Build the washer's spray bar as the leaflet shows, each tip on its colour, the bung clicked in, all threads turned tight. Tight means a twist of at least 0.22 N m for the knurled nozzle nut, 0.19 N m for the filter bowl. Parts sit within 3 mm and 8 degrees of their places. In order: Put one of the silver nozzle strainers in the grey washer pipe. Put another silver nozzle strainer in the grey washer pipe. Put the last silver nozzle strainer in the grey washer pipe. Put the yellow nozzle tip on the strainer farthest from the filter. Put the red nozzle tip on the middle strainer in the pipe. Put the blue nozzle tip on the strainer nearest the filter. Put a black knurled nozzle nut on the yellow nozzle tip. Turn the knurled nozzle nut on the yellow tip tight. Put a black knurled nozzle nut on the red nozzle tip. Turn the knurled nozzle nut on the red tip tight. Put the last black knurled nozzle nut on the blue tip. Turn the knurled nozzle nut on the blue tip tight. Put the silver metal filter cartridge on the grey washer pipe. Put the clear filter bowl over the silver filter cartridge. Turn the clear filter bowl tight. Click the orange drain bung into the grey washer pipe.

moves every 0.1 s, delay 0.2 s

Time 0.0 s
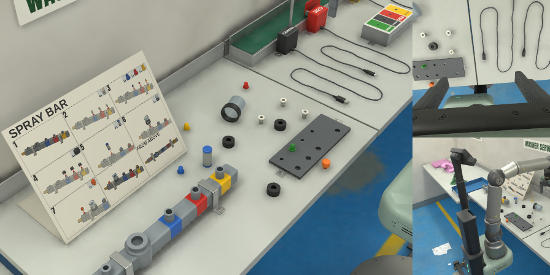C541 R593683594500600500565500576110e652626526

hold
B500504502
B500514508
B500528515
B500541522
B501551528
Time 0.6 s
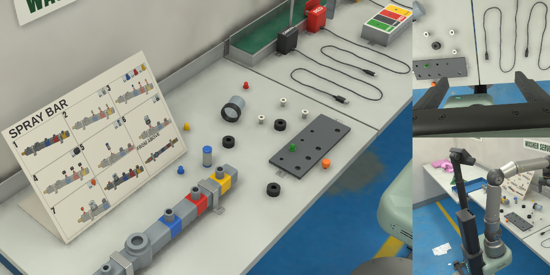C541 R590683592500600500564500577110e650626524

B503556531
B504558532
B505557531
B506553529
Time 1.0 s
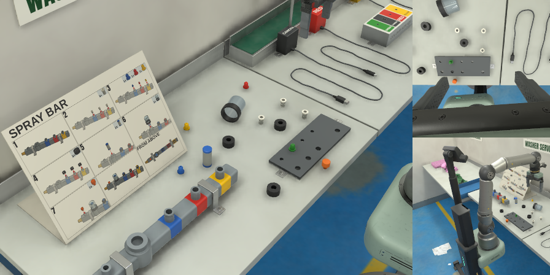C541 R566683565500600500557500582110e635626506

B506544525
B506532518
B504520511
hold
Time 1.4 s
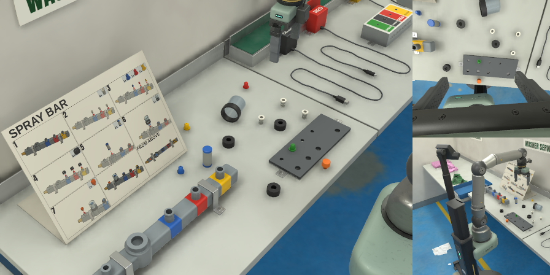C541 R546683540500600500550500587110e618626487

hold
hold
hold
hold
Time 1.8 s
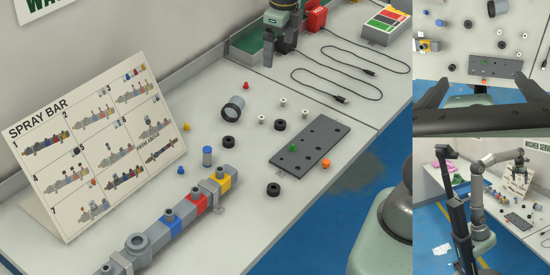C541 R543683537500600500548500587110e615626482

hold
R505511506500500500460
R511524513500501500460
R517535519500502500460
